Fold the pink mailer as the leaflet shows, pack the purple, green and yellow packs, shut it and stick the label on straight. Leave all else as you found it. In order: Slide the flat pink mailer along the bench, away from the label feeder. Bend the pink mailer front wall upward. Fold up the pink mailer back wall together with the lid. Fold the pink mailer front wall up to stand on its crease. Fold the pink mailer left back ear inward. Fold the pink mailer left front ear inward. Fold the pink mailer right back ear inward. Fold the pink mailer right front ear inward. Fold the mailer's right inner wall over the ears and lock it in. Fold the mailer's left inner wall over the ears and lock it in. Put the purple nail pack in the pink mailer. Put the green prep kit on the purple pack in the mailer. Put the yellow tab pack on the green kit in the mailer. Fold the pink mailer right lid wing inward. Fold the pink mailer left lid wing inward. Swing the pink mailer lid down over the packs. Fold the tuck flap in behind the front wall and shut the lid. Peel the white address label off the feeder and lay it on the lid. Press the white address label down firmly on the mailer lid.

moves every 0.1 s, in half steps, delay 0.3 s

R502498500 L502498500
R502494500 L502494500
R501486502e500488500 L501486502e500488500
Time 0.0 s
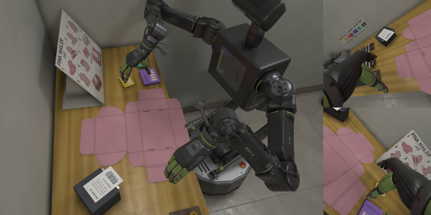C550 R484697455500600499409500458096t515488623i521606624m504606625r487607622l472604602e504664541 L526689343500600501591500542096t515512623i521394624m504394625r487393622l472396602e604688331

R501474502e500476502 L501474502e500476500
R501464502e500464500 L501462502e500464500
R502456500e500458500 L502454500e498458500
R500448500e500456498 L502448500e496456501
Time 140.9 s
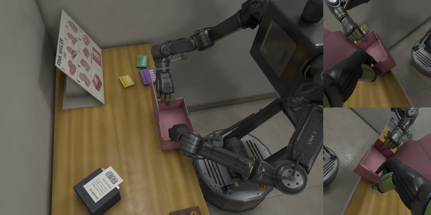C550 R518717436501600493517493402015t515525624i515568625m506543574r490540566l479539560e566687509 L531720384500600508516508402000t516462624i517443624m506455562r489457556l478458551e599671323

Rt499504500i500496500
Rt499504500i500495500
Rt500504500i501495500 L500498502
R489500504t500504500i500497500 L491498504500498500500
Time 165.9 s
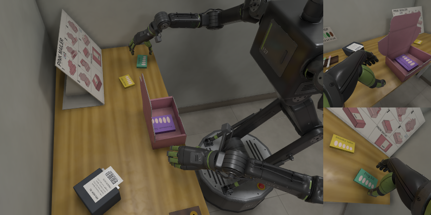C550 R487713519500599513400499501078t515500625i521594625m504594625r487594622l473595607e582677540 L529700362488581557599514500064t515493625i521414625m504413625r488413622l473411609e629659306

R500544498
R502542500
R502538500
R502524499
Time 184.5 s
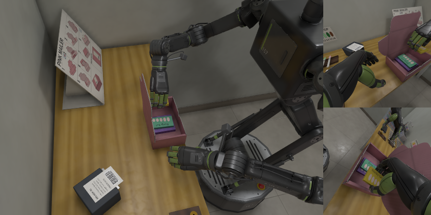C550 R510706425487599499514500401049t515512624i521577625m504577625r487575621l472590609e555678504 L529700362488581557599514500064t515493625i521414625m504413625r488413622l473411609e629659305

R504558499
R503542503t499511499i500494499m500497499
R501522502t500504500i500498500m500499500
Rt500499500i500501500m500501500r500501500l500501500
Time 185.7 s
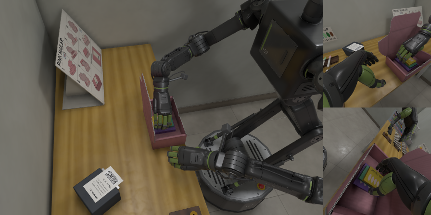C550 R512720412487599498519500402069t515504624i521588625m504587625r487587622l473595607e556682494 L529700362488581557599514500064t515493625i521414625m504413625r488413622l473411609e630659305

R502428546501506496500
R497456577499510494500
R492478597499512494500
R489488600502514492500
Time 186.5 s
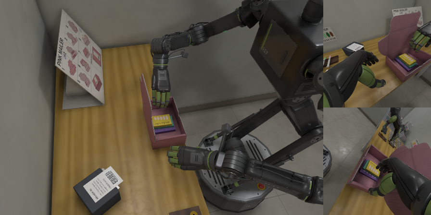C550 R511705432491600499510500401069t515505624i521589625m504589625r487589621l473591609e557678510 L529700362488581557599514500064t515493625i521414625m504413625r488413622l473411609e629659305

R489492600502512492500
R489494592500516492500t500502500i500499500r500499500l500499500
R493494556496520491500t500506500i500497500m500498500
R498494518490526490500t500501500i500499500m501500500
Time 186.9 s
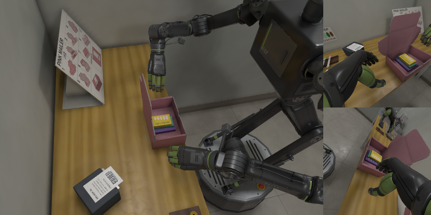C550 R509704454497600499500499400069t515505624i521589625m504589625r487589621l473591609e563675524 L529700362488581557599514500064t515493625i521414625m504413625r488413622l473411609e630659305

R500496502486530489500t500501500i500499500m500498500r500499500
R500496498487528487500t500499500m500499500
R500496500487528487500
R498496501486530489500
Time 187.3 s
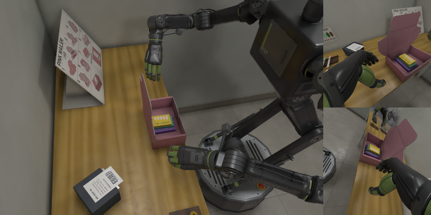C550 R507703467503600495484496401064t515508624i521587625m504588625r487588621l473590609e568673532 L529700362488581557599514500064t515493625i521414625m504413625r488413622l473411609e630659305

R500498500486530489500
R500496500486530489500
R500496500487528487500
R500496500487528487500
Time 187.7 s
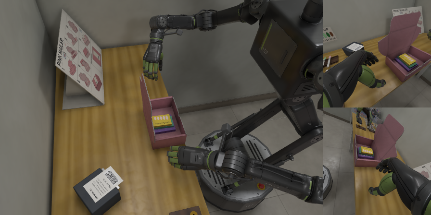C550 R507702466510598483462488408065t515507624i521587625m504587625r487587621l473590609e572675534 L529700362488581557599514500064t515493625i521414625m504413625r488413622l473411609e629659305

R500498500486530489500
R501498502488530489500
R502496500486528489500
R502496500486528489500
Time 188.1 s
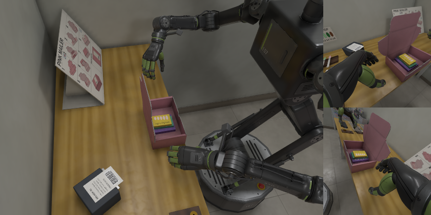C550 R507701466514594470441484421065t515507624i521587625m504587625r487587621l473590609e576677535 L529700362488581557599514500064t515493625i521414625m504413625r488413622l473411609e629659305

R502496500487530487500
R502498500487530487500
R500498500486528489500
R502498500488526489500
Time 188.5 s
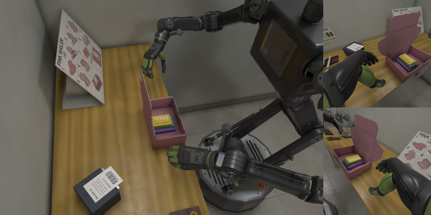C550 R507701465514589457424482438065t515507624i521587625m504587625r487587621l473590609e582679537 L529700362488581557599514500064t515493625i521414625m504413625r488413622l473411609e629659306

R502498500494516492500
hold
hold
hold
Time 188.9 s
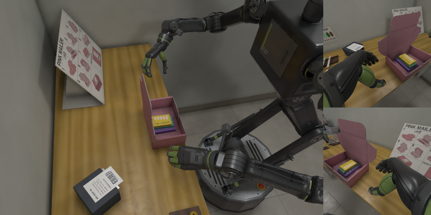C550 R506700465511583445411484458065t515507624i521587625m504587625r487587621l473590609e587681539 L529700362488581557599514500064t515493625i521414625m504413625r488413622l473411609e629659306

R460486485485496501500t500505500i500495500m500495500r500495500l500493501 L482474516486498499500t500489500i500512500m500512500r500512500l500512500
R419476469469494501500 L460450532472494498500
R402474463463492500500t500505500i500495500m500495500r500495500l500494500 L446442537466490498500t500490500i500506500m500510500r500510500
R410476465467492501500t500504500i500495500m500495500r500495500l500497500 L446442537465490500500t500493499i500503499m500502499
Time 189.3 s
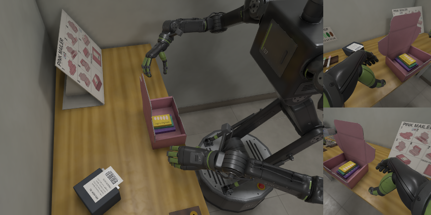C550 R506700464512582443410485459065t515507624i521587625m504587625r487587621l473590609e587681539 L529700363488582556599514500064t515493625i521414625m504413625r488413622l473411609e629659306

R448482478481496502500t500504500i500498500m500499500 L449440535465490500500t500498500i500502500m500501500
R487492493t501514498i500493499m500496499l500499500 L453440536465492500500t500494499i500506500m500503500
R504496501500500502500t500504500i500497500m500498500 L455442537467492501500t501484497i500510499m500506499
Rt501513498i500492499m500494499 L454444541467492499500t500496500i500501500m500501500r500505500l500505500
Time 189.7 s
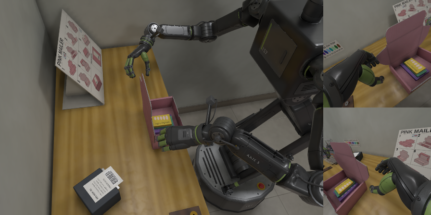C550 R485695456515565426412475460052t515513624i521580625m504580625r488580622l472582609e572684523 L517688370486594532599514503041t515480624i521424625m504424625r488425622l473423609e613662310

Rt499494501i500502501m500500501 L451452550469492499500t501489498i500505499m500504499
Rm500501500 L454462565475494500500t500503501i500499500m500500501r500508500l500508500
L467480581485496501500t500493498i500506499m500503499
R504498501i500502500 L479496592t499502502i500502501m500504501r500505500l500505500
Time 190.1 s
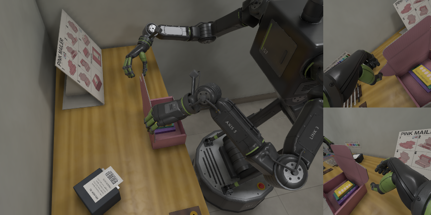C550 R485694456515565425412473460036t516524623i521574625m504576625r488579622l473581609e570684521 L506676377485599507599514505027t516471623i521431625m504428625r488427622l472425609e591658321

L482500596e450494573
L482498596i500501501m500504501e454490576
L482498596t500495499i500503500m500502500e457488578
L484500589t500501500i500501500m500502500e466492576
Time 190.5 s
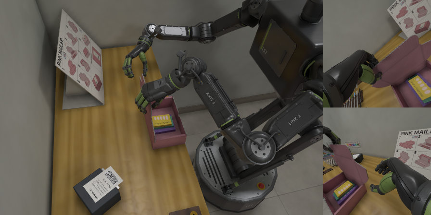C550 R485694456515565425412474460047t515516624i521578626m504578625r488579622l473581609e570684521 L499673396485599497599515506020t515468624i521434625m504432625r488434622l472432609e575655337

L492498554500500500500t500501500
L500498516
hold
Lt500495500i500505500m500506500r500505500l500505500
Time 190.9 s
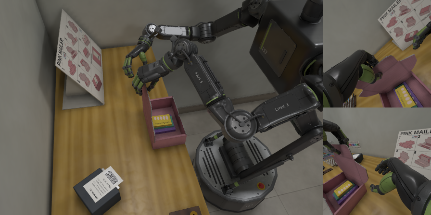C550 R485694456515565425412474460048t515516624i521578626m504578625r488579622l473581609e570684521 L495673416485599497599515506018t515468624i521436625m504435626r488435622l472433609e566652354

hold
Lt500495500i500505500m500506500r500505500l500505500
Lt500495500i500505500m500506500r500505500l500505500
Lt500496500i500505500m500506500r500505500l500505500
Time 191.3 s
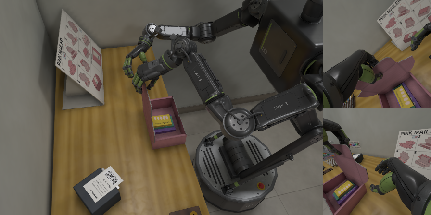C550 R485694456515565425412474460048t515516624i521578626m504578625r488579622l473581609e570684521 L495673416485599497599515506015t515468625i521438625m504438626r488437622l472436609e565652356

Lt500495500i500506500m500506500r500505500l500505500
Lt500495500i500506500m500505500r500506500l500505500
Lt500498500m500501500r500506500l500506500
Lt501488495i499506497m500503497r500506500l500506500
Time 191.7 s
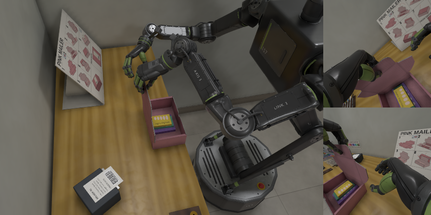C550 R485694456515565425412474460048t515516624i521578626m504578625r488579622l473581609e570684521 L495673417485599497599515506003t515462625i521444626m504446626r488444622l472442609e565652356

Lt502477489i499511494m500506496
Lt504469484i499515492m501508495r501505498l501502500
Lt503471486m501508496r501506497
Li499516493
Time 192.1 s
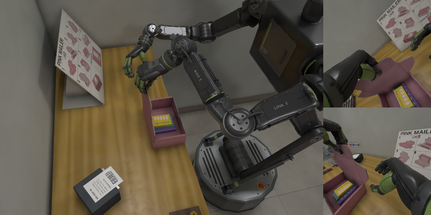C550 R485694456515565425412474460048t515516624i521578626m504578625r488579622l473581609e570684521 L495673417485599497599515506000t515461625i521446626m504448625r487450622l472449609e565652356

Ll500501500
hold
hold
hold
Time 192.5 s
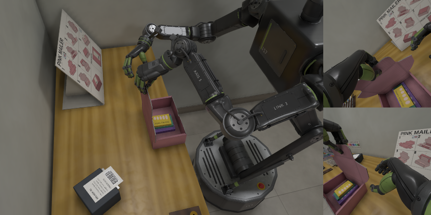C550 R485694456515565425412474460048t515516624i521578626m504578625r488579622l473581609e570684521 L495673416485599497599515506000t516459624i524447625m505448625r487451622l473450609e565652356

hold
Li494516492r501506497
L502502499
L502504499
L502504499
hold
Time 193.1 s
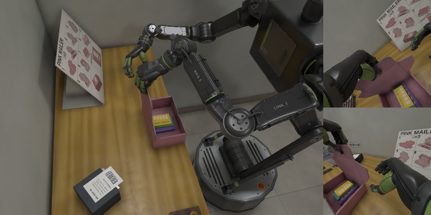C550 R485694456515565425412474460048t515516624i521578626m504578625r488579622l473581609e570684521 L495673416485599497599515506000t516459624i521446625m505449625r487451622l472450609e565652356

hold
hold
hold
R503496497 Lt501473486m500507497
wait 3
R470496477499494504500t500494500i500506500m500506500r500506500l500504500
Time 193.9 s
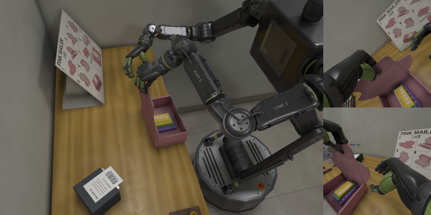C550 R485694456515565425412474460048t515516624i521578626m504578625r488579622l473581609e570684521 L494673417485599497599515506000t516459624i517446625m504449625r487452622l472451609e565653356

R440496457498486508500
R428494448498484508500l500504500
R436494446498484508500l500503500 Lt500473487i502518492
R474494445
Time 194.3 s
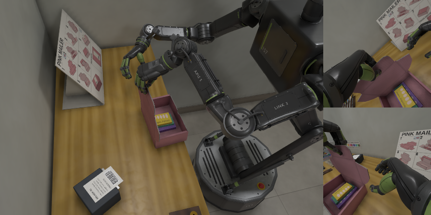C550 R480694453516565425414472457053t515513624i521581626m504581625r487582622l472583609e567683518 L495673417485599497599515506000t516459623i517446625m504449625r487452621l472451609e565653356

R514496448
R539498474 Lt497472486i495516493m501506497
R547498503 L506504501
R550498516
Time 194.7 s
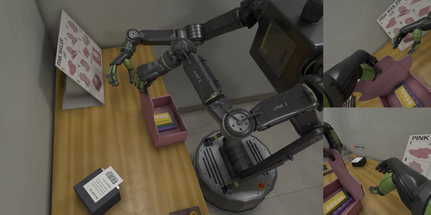C550 R470693441520565427420468450059t515510624i521584626m504584625r487585621l472587609e553675503 L494673416485599497599515506000t519460624i526447625m504450625r487453621l472451609e565652356

R551498510
R551498500t501497500
R550498489t502495500 Lt496472487r502507497l501501500
R543498473500498500500e522514513
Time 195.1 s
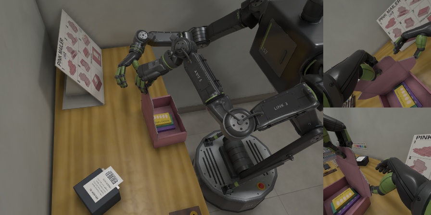C550 R480693441519565427420468450056t514513624i521584626m504584625r487585621l472587609e560682508 L495673417485599497599515506000t518459624i524446625m504449625r487452622l472451609e565653356

R533498463t503493500
R523498454t503494500
R512498447t503503500i500495500m500495500r500495500l500494500
R500498447t502505500i500490500l500490500 Lt495472486
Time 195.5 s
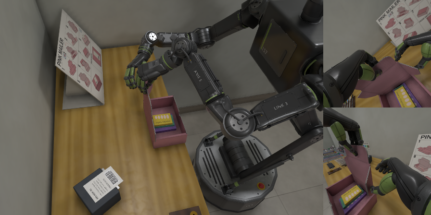C550 R490693438520565427420468449058t513511624i521584626m504584625r487585621l472587609e567686512 L495673417485599497599515506000t517460624i523447625m504449625r487451622l472450610e565653356

R493498451t501513500i500488500m500490500r500490500l500489500
R493498470t501501500i500488500m500488500r500488500l500489500
R498498489i500487500m500488500r500488500l500489500 Lt495473486i496517492r502508496l502501499
R500498500i500487500m500488500r500488500l500489500
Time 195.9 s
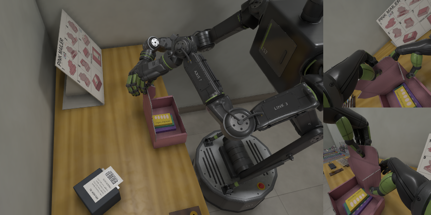C550 R491693427521565427420468449054t514509624i521577626m504580625r488580622l472579609e566687508 L495673416485599497599515506000t517459624i523446625m504449625r487451622l473451610e565653356

R502500500i500494499m500489500r500489500l500495500
R502502500i500496499m500495500r500495500l500494500
Rt501504501m500501500r500493500l500493500
R502502500t501511500i500495499m500501499
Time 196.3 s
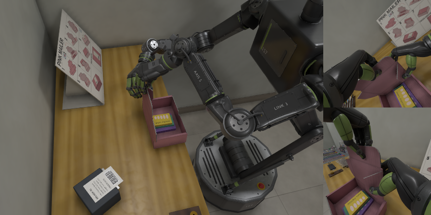C550 R490694425520565427420468449040t514509624i521562626m504565625r487566622l472566610e565687506 L495673417485599497599515506000t516459624i521446625m504448625r486451622l473451609e565653356

hold
R500502500t500511499i500495499m500497499r500496500l501497500
Rt500509499i500495499m500496500r500496500l501496500 Lt495474487r503508496l499500500
R502500500t499509499i500494499m500496500r500496500
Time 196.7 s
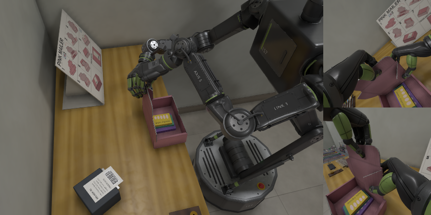C550 R491694425521565427420468449032t516513625i521558624m504562625r487558622l472559610e565687506 L495673417485599497599515506000t516459624i521446625m504448625r486451622l474451609e565653356

R502500500t499510499i499493499m500496500r500497500l500497500
R502500500t499511498i499491498m500496499r500497500l500497500
Rt500511498i499489497m500496499r500496500l500497500
R502500499t500511498i499487496m500495499r500496500l500496500
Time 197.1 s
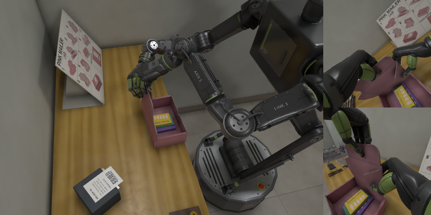C550 R490695426520565427420468449024t516519624i521556625m504558624r487553622l473555610e565688506 L495673417485599497599515506000t516459624i521446625m504448625r487451622l473451609e565653356

Rt500511499i499486496
Rt500511498i499485495m500496500r500497500l500497499
Rt500512498i499484495m500496500
Rt500513497m500495499
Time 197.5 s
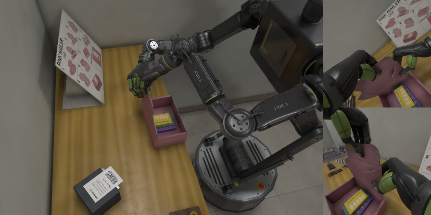C550 R490695426520565426420468450013t516525623i521553625m504553623r487549622l472551610e565688506 L495673417485599497599515506000t516459624i521446625m504449625r487452622l473451609e565653356

Rt500511498m500495499
Rt499505499i500488495m500498500
Rt499502500i500489496m500500501
R504502499t499500500i500491497m500502502
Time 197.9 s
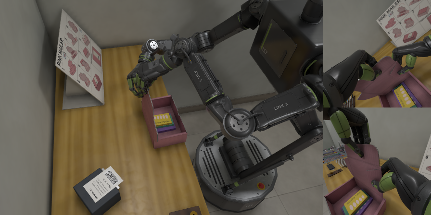C550 R490695426520565426420467450004t516530623i520551626m504548623r487547622l472549609e565688506 L495673417485599497599515506000t516459624i521446625m504449625r487452622l473451609e565653356

Rt499499500
R506502499t499499500i499492497m500502501 Lt494474487m500506497r502509495l501501500
Ri499493497
Rt499500500i500494498
Rt499500500
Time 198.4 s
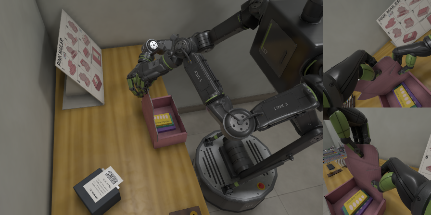C550 R490695426520565426420467450006t516529624i521551626m504548625r487546622l472549609e565687506 L495673417485599497599515506000t516459624i521446625m504449625r487452622l473451609e565653356

hold
hold
Ri499494498
Rt499500500i499496499
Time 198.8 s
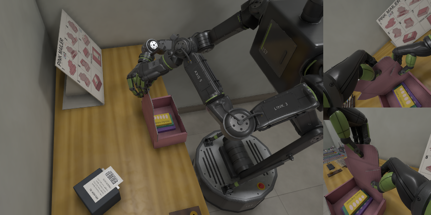C550 R490695426520565426420467450008t516527624i522551626m504549625r487546622l472549609e565687506 L495673417485599497599515506000t516459624i521446625m504449625r487452622l473451609e565653356

R508500502i500499500
R511496507t500499500i500501500m500501500r500501500l500501500
R513494507t500497500i500502500m500504500r500504500l500504500
R510492509t500495500i500503500m500506500r500506500l499505500
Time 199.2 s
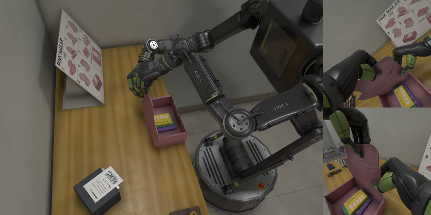C550 R490695426520565426420467450010t516526624i522552626m504549625r487546622l472549609e565687506 L495673417485599497599515506000t516459624i521446625m504449625r487452622l473451609e565653356

R507492514t499485499i500514497m500521501r499523501l499524501
R506494520t499473498i500533495m500531499r499533501l499529502
R503496521t499475498i499530494m500523500r500526500l500526501
R499498520t499491500i498517498m500515500r501513499l500516499
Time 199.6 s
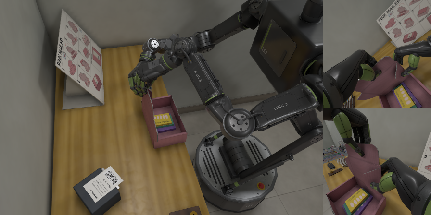C550 R491695428520565427420468450020t516522625i522560628m504553625r487550622l472552609e566688508 L495673417485599497599515506000t516459624i521446625m504449625r487452622l473451609e565653356

R497498522t501505501i499499501m500506500r501507499l502508498
R494498525t501512501i499494502
R487498528t500510501i500495502
R482498527t499506500l500501500
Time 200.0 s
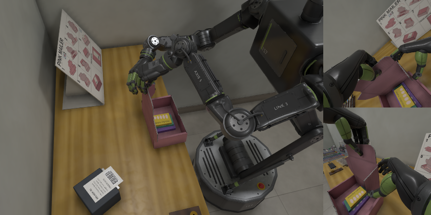C550 R491694432520565427420468449074t515497623i522591623m504581625r487580623l471582610e567687510 L495673417485599497599515506000t516459624i521446625m504449625r487452622l473451609e565653356

R486498517 Lt493475487l499501499
hold
hold
hold
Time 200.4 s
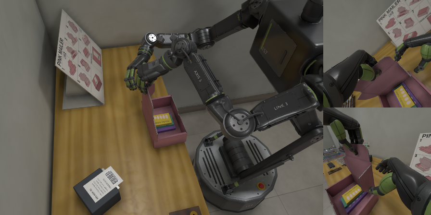C550 R488694438520565427420468449061t515509625i521585625m504585625r487585622l473587609e566686512 L495673417485599497599515506000t516459624i521446625m504449625r487452622l473451609e565653356

L503502497t496487495i499509497m500503499r501504498
Lt501500500i500501500m500501500r500501500
L503500497t500502500i500498500m500498500r500498500l499498500
L503500497t500504500i500496500m500496500r500495500l500497500
L502498499t499510500i500488500m500490500r499485499l499489501
R502494499502502500500t500505500i500495500m500494500r500494500l500495500 L504496493t499522500i500480500m500481500r500474501l500475501
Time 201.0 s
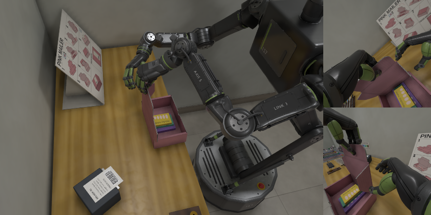C550 R488694439520565427420468449060t515510624i521585626m504585625r487585622l472587609e566686512 L495673417485599497599515506000t516460624i520446626m504448626r487451622l472452608e565653356

R502484499513506505500t500502500i500499500m500499500r500495500 L513494460t499517500i500484499m500485499r500480500l500480501
R505472497525510508500t501513499i500494500m500497500r500495499l500495500 L524496423t500510500i500491500m500487500r501489500l501485500
R506464493531514509500t500504500i500495500m500495500r500495499l500495500 L528496406t500502500i500498500r501497499l501493499
R504464493531514509500t500504500m500495500r500495500l500495500 L528494406e540502423
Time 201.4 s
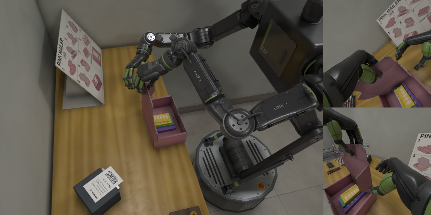C550 R487694439520565427420468450058t515510624i521584626m504584625r487584622l472586609e566686512 L495673416485599497599515506020t515471624i521434626m504438626r487437622l471440610e565653356

R503466495530514511500t499501500i500495500m500495500 L527496408r500499500e544498426
R503468497530514511500t500505499i500496499m500499500 L527496410
R503468497531514509500t501517497i500490498m500496499 L527496410
R505468495531514509500t500504500i500497500m500499500 L526498414502502500500t500504500i500496500m500496500r500496500l500496500
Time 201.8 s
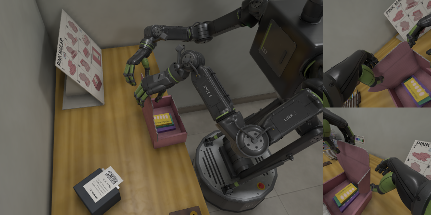C550 R488688439509580441417473451045t516518624i521578626m504578625r487576621l472578609e564681517 L500673398485599497599515506040t515481624i521426626m504426626r488425622l472424609e573654340

R505468495530514511500t499496501i500502501m500499501 L519512437516504504500
R503468495531514509500m500500501 L513526462530508505500
R504468493529514509500i500503500 L508532475536510506500
R505470489529514509500t500503500i500496500m500494500r500495500l500495500 L507530477537508507500
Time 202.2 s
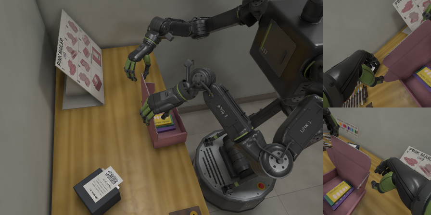C550 R488682439498592460414478454028t516529623i521570624m504574625r488575622l472577609e559675518 L505672378485599498599515506042t515481624i521425626m504425626r488424622l472423609e584655326

R507472477529512509500t501508499i500495499m500498499 L508532475537508507500
R512476458527510508500t500505500i500495500m500495500r500495500 L508532475537510507500
R520486433517506506500t500504500i500495500m500495500r500494500l500495500 L510532476536510506500e552512479
R526496414t500502500l500495500 L508532475536508506500e547510484
